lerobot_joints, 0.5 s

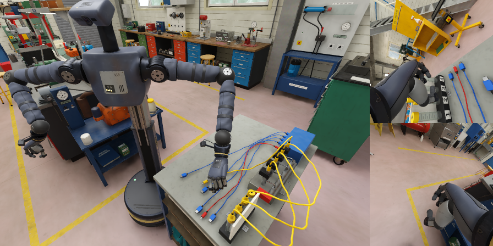R joints -10 87 -38 126 29 -81 152, 292 -481 121, 11 3 -99, -4 -100 -4, 17, tips 17 25 106, 17 69 108, 6 43 74, -10 40 66, -21 40 59. L joints -15 85 -23 96 67 -3 -16, 468 506 138, 32 23 -92, -84 52 -16, 14, tips 17 -27 106, 17 -67 108, 6 -43 74, -10 -40 66, -22 -39 60. Torso joints 895. Base. Camera 901 412 807, -81 -7 -59, -6 100 -4
{"right_j1.pos": -10.1, "right_j2.pos": 87.4, "right_j3.pos": -37.7, "right_j4.pos": 125.6, "right_j5.pos": 29.1, "right_j6.pos": -80.9, "right_j7.pos": 152.4, "right_grip.pos": 17, "right_thumb_x.pos": 17.1, "right_thumb_y.pos": 24.7, "right_thumb_z.pos": 106.2, "right_index_x.pos": 17.0, "right_index_y.pos": 69.2, "right_index_z.pos": 108.0, "right_middle_x.pos": 6.1, "right_middle_y.pos": 43.5, "right_middle_z.pos": 74.2, "right_ring_x.pos": -9.6, "right_ring_y.pos": 40.0, "right_ring_z.pos": 65.9, "right_little_x.pos": -21.4, "right_little_y.pos": 39.5, "right_little_z.pos": 59.2, "left_j1.pos": -14.9, "left_j2.pos": 84.6, "left_j3.pos": -22.7, "left_j4.pos": 96.3, "left_j5.pos": 66.8, "left_j6.pos": -2.9, "left_j7.pos": -15.6, "left_grip.pos": 14, "left_thumb_x.pos": 17.2, "left_thumb_y.pos": -26.7, "left_thumb_z.pos": 105.9, "left_index_x.pos": 17.2, "left_index_y.pos": -67.2, "left_index_z.pos": 108.2, "left_middle_x.pos": 6.2, "left_middle_y.pos": -43.5, "left_middle_z.pos": 74.3, "left_ring_x.pos": -9.9, "left_ring_y.pos": -40.0, "left_ring_z.pos": 65.9, "left_little_x.pos": -21.6, "left_little_y.pos": -39.1, "left_little_z.pos": 59.6, "t1.pos": 894.9, "forward.pos": 0.0, "left.pos": 0.0, "turn_left.pos": 0.0}

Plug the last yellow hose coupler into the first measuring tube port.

{"right_j1.pos": -13.2, "right_j2.pos": 87.7, "right_j3.pos": -34.5, "right_j4.pos": 126.0, "right_j5.pos": 29.3, "right_j6.pos": -81.0, "right_j7.pos": 152.4, "right_grip.pos": 17, "right_thumb_x.pos": 17.0, "right_thumb_y.pos": 24.5, "right_thumb_z.pos": 106.3, "right_index_x.pos": 17.1, "right_index_y.pos": 69.6, "right_index_z.pos": 107.8, "right_middle_x.pos": 6.2, "right_middle_y.pos": 43.6, "right_middle_z.pos": 74.2, "right_ring_x.pos": -9.6, "right_ring_y.pos": 40.0, "right_ring_z.pos": 65.8, "right_little_x.pos": -21.2, "right_little_y.pos": 39.5, "right_little_z.pos": 59.0, "left_j1.pos": -0.8, "left_j2.pos": 85.5, "left_j3.pos": -36.5, "left_j4.pos": 94.8, "left_j5.pos": 107.0, "left_j6.pos": -6.9, "left_j7.pos": -48.8, "left_grip.pos": 14, "left_thumb_x.pos": 17.1, "left_thumb_y.pos": -26.6, "left_thumb_z.pos": 105.9, "left_index_x.pos": 17.5, "left_index_y.pos": -67.7, "left_index_z.pos": 108.2, "left_middle_x.pos": 6.1, "left_middle_y.pos": -43.0, "left_middle_z.pos": 74.9, "left_ring_x.pos": -9.9, "left_ring_y.pos": -39.9, "left_ring_z.pos": 65.9, "left_little_x.pos": -21.4, "left_little_y.pos": -39.1, "left_little_z.pos": 59.7, "t1.pos": 892.8, "forward.pos": -0.2, "left.pos": 0.0, "turn_left.pos": 0.0}
